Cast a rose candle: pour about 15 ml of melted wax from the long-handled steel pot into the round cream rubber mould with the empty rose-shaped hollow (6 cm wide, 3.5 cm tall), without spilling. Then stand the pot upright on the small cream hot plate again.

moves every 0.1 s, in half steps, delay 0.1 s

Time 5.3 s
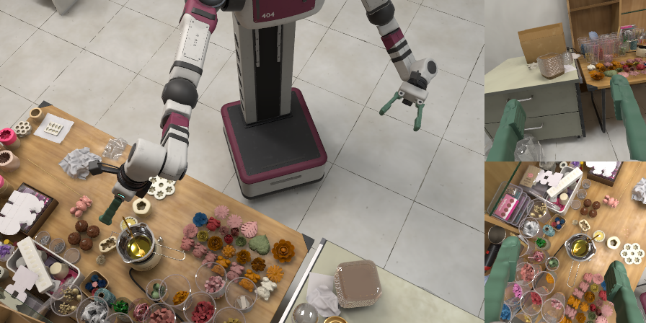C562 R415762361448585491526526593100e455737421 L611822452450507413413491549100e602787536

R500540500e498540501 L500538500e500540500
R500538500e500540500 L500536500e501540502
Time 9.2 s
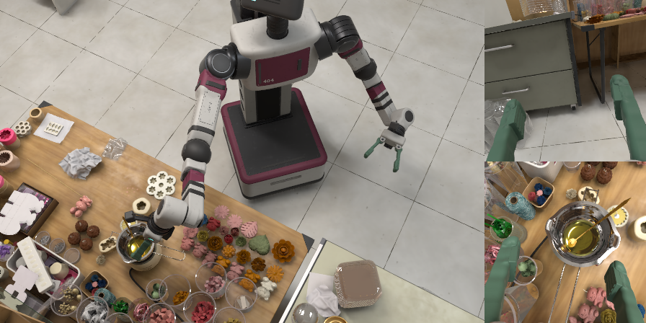C562 R415833360448585491526526593100e455809420 L611892452450507413413491549100e602860537

R508520499497498477460
R513526499496496471500
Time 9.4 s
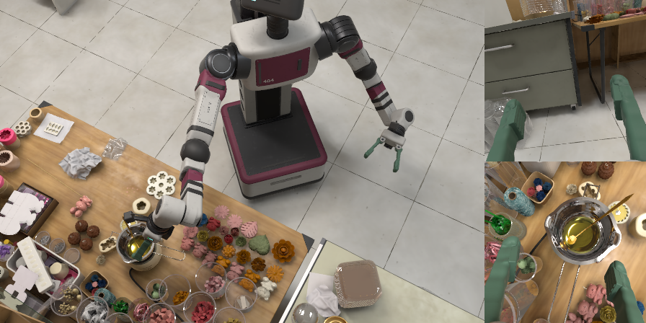C562 R416834361452587490527525593100e453810421 L611892452450507413413491549100e602860537

R514526498496494467500
R517528499494494463460
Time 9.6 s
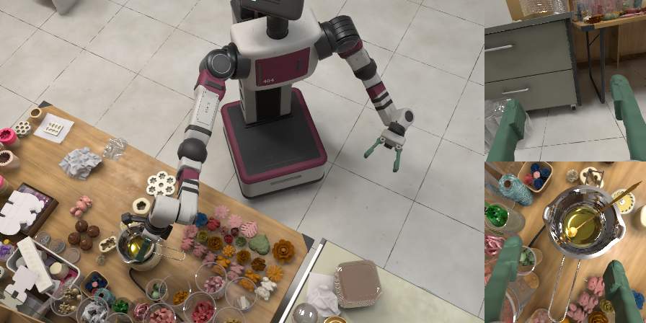C562 R417837360462592488528523593093e451810422 L611892452450507413413491549100e602860537

R519526498494494463467
R517528499495494465500
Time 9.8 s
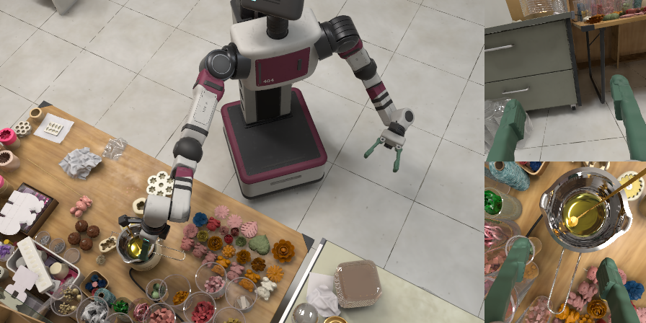C562 R419840360475596486529521593076e447810423 L611892452450507413413491549100e602860537

R514530498495496465500
R514532496495496465500
